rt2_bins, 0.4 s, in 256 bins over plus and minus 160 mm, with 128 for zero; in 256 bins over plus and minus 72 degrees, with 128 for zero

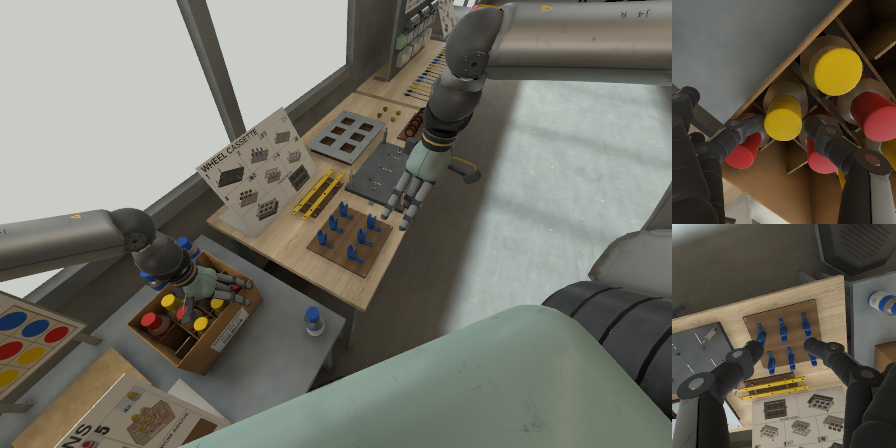R 444 -337 375, 0 0 -100, -50 87 0, 37, tips 0 -28 145, 23 102 129, 0 26 147, -23 100 132. L 462 187 147, -5 -10 -99, 15 98 -10, 36, tips 0 29 145, 23 -80 143, 0 -25 146, -23 -84 142. Base. Camera 126 -25 800, 57 -21 -79, -34 -94 0

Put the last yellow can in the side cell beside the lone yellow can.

0 128 128 128 128 128 128 181 128 128 128 128 128 128 128 128 128 128 128 128 126 123 160 128 128 118 147 128 131 128 128 115 119 128 123 129 128 115 119 128 128 128
